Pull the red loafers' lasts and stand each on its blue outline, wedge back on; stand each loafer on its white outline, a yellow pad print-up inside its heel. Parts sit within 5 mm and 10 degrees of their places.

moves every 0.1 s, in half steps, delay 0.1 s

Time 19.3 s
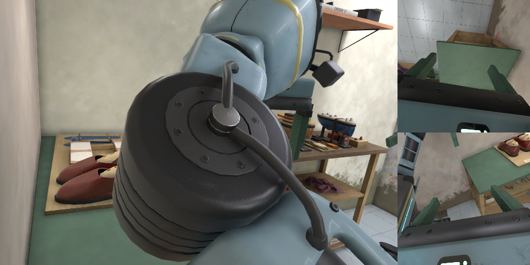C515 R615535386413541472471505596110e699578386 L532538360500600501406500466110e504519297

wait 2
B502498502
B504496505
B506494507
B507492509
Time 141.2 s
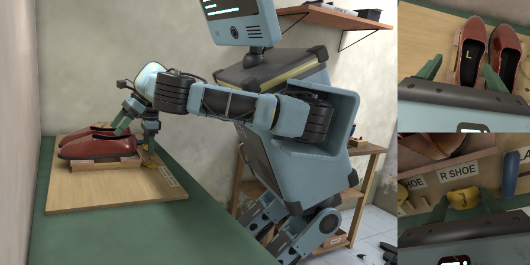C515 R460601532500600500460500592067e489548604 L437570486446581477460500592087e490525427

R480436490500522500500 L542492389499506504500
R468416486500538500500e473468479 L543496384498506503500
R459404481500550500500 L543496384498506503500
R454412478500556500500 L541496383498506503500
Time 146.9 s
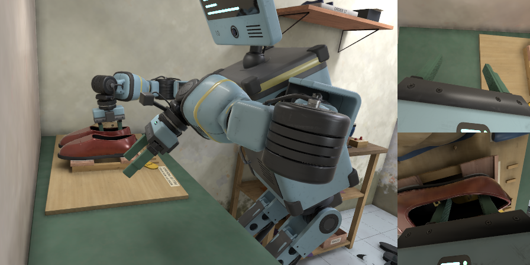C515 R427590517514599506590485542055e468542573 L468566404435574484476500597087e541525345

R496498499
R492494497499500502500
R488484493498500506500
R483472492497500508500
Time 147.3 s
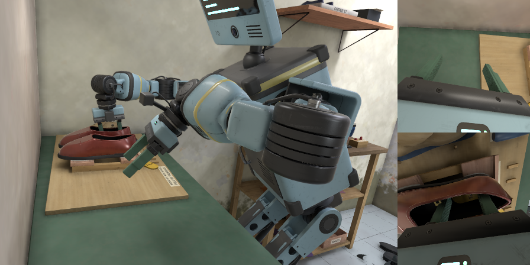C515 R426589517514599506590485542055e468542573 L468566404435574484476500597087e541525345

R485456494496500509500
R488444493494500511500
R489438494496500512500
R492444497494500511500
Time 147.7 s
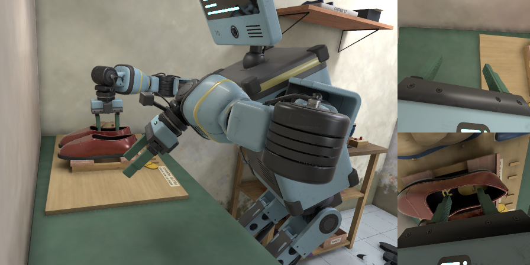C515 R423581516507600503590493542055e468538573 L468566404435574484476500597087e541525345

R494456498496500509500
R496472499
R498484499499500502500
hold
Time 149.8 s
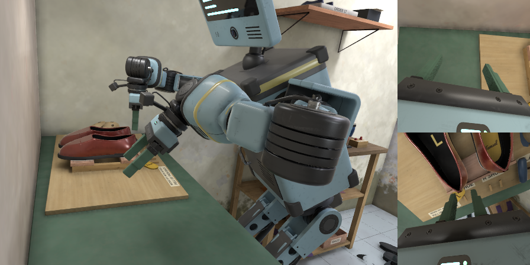C515 R453572502500600500474500596030e468533576 L468566404435574484476500597087e541526345

R554576476500430500500e498536489
R547582481501438498500
R535566487498454499500
R524546491498470499500
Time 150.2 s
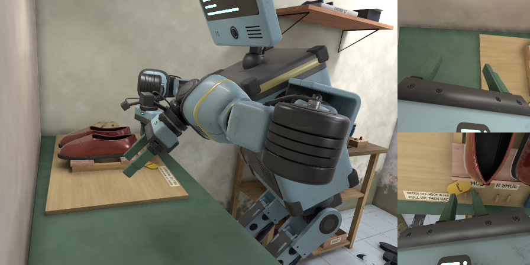C515 R465586497499600501429499571030e468540573 L468566404435574484476500597087e541525345

R511522496500486500500
hold
hold
hold
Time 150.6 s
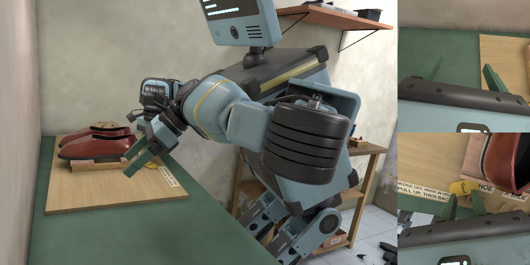C515 R468592496500600500420500560030e468544573 L468566404435574484476500597087e541525345

hold
hold
R500498500
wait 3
R496500502504500505470
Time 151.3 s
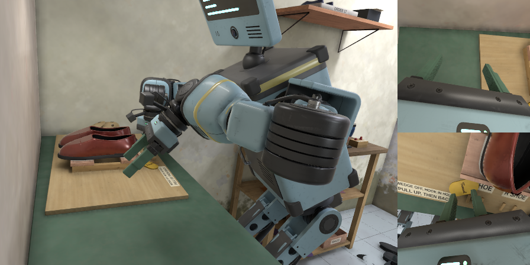C515 R468592496500600500420500561030e468544573 L468566404435574484476500597087e541525345

R495498504509500512500
R494498505515502519500
R492502507519502525500
R494512505514500521500
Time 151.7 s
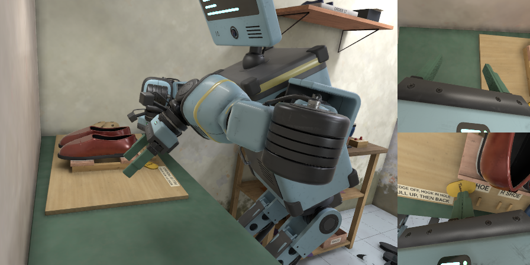C515 R467592496492599506421490561000e467542570 L468566404435574484476500597087e541525345

R496524505507500510500
R500534503503500502500
R500534500502500501500
R500528500
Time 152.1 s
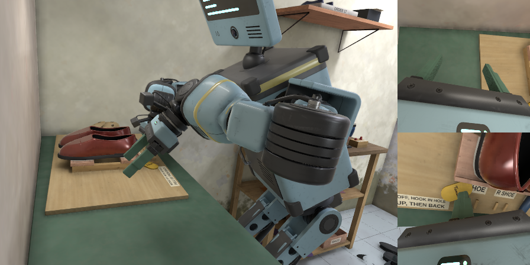C515 R466596497482598513423478560000e466543567 L468566404435574484476500597087e541525345

R500522500
R500516500
R500510500
R504506495500504500500
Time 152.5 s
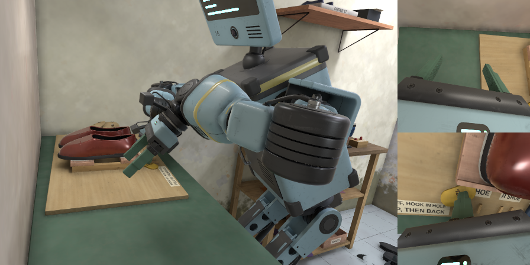C515 R466601497482597514423477560000e467546567 L468566404435574484476500597087e541525345

R507504490500510500500
R515504484498516499500
R519504479498518499500e495502471
R522504474500520500500e491490466
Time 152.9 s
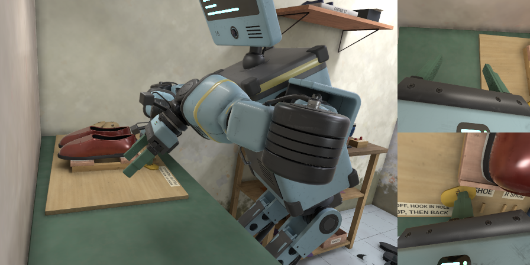C515 R467602496483597515427477565000e466547564 L468566404435574484476500597087e541525345

R522504474500522500500e489480464
R517504478498518499500
R511504486498512499500
R506500492498508499500
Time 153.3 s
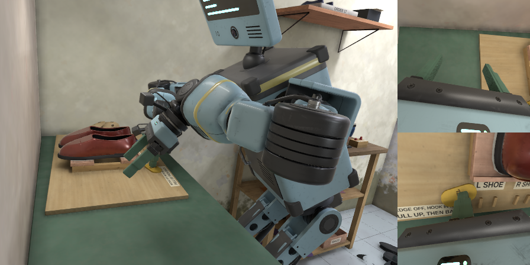C515 R472602491485597517437477574000e464544557 L468566404435574484476500597087e541526345

R502496497
R501488498495500496500
R502484497489498492500
R502486497481496485500
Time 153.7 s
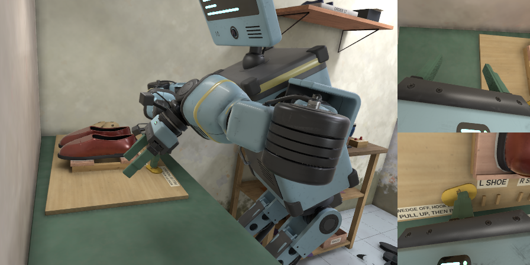C515 R472600490488598515439481577000e465544558 L468566404435574484476500597087e541525345

R504488495478496483500
R502492497481496485500
R502496497487496490540
R501498498494498495540
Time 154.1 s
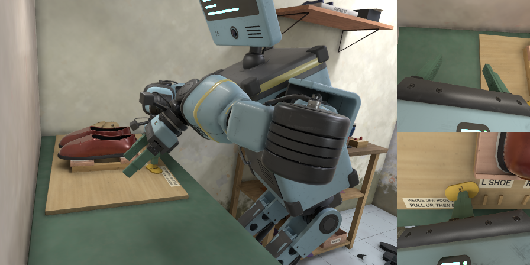C515 R473598489497600502436497577000e466545565 L468566404435574484476500597087e541525345

R501500498500500497540
R500500500500500500540
R500500500500500500540
R500500500500500500540
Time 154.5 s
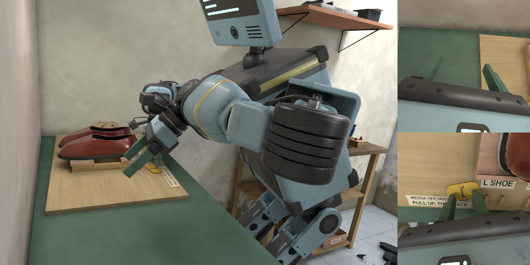C515 R473598489500600499435500576042e466546566 L468566404435574484476500597087e541525345

R498500499500500500529
hold
hold
hold
